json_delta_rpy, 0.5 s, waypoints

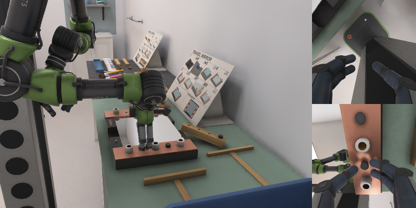R 266 -140 68, -1 7 -100, 0 -100 -7, 22, tips 0 -20 146, 12 19 146, -12 19 146. L 7 1 151, 4 0 -100, -75 -66 -3, 33, tips 0 25 145, 12 -24 147, -12 -24 146. Base. Camera 90 -871 505, 27 89 -37, 96 -28 3

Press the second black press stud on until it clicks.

{"right": {"position": {"x": -1.4, "y": -18.6, "z": -3.8}, "rotation": {"roll": -4.0, "pitch": -0.6, "yaw": 0.0}, "thumb": {"thumb_x": 0.0, "thumb_y": -0.3, "thumb_z": 0.0}, "index": {"index_x": 0.0, "index_y": 0.6, "index_z": 0.0}, "middle": {"middle_x": 0.0, "middle_y": -0.2, "middle_z": 0.0}}, "left": {"position": {"x": -0.3, "y": 0.0, "z": 0.0}, "rotation": {"roll": 0.1, "pitch": 0.0, "yaw": 0.0}, "thumb": {"thumb_x": 0.0, "thumb_y": 0.1, "thumb_z": 0.0}, "index": {"index_x": 0.0, "index_y": -0.6, "index_z": -0.1}, "middle": {"middle_x": 0.0, "middle_y": -0.1, "middle_z": -0.1}}, "base": {"forward": -0.1, "left": 0.6, "turn_left": 0.0}}
